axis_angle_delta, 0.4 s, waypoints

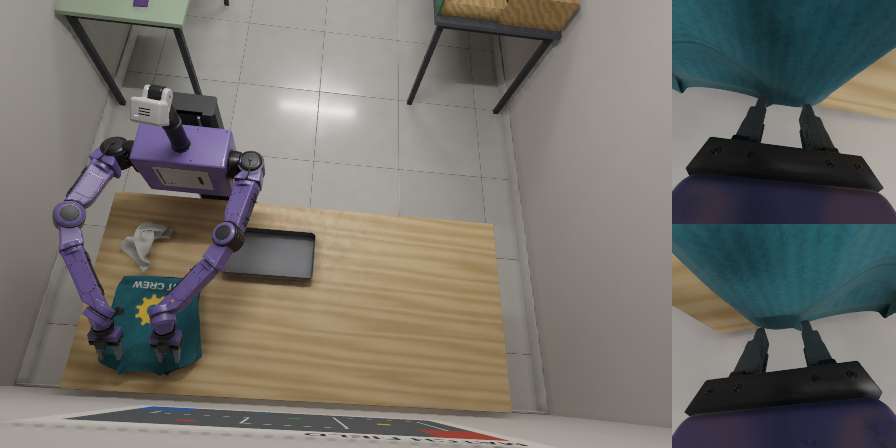R 765 -174 888, 58 1 -81, -2 100 0, 47. L 761 30 888, 58 1 -81, -2 100 0, 47. Base. Camera 831 483 2479, -38 7 -92, -6 99 10

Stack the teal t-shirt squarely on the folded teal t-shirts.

right position: 1.1 0.2 -0.2; rotation: -0.01 -1.00 0.03 2.4
left position: 1.0 -0.2 -0.2; rotation: 0.05 -1.00 0.00 2.3
base: 0.0 0.0 0.0
